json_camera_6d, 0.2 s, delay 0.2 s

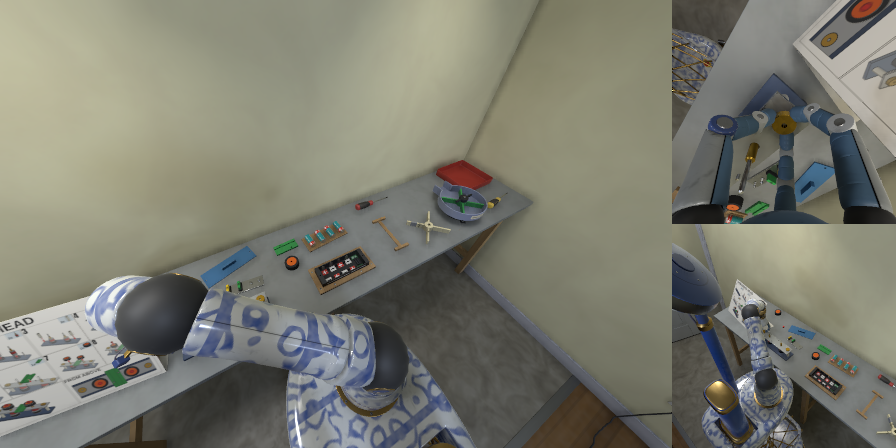R -471 335 662, -1 68 74, -65 -56 51, 21, tips 0 -18 145, 18 6 145, -13 12 145. Base. Camera 803, 0 -67 -74
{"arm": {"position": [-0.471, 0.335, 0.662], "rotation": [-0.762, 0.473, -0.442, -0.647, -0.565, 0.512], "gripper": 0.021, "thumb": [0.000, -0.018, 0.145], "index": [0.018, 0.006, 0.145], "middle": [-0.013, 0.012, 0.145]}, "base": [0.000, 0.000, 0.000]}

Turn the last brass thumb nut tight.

{"arm": {"position": [-0.471, 0.336, 0.662], "rotation": [-0.767, 0.468, -0.438, -0.641, -0.568, 0.516], "gripper": 0.006, "thumb": [0.001, 0.003, 0.133], "index": [-0.012, -0.001, 0.127], "middle": [0.006, -0.014, 0.126]}, "base": [0.000, 0.000, 0.000]}
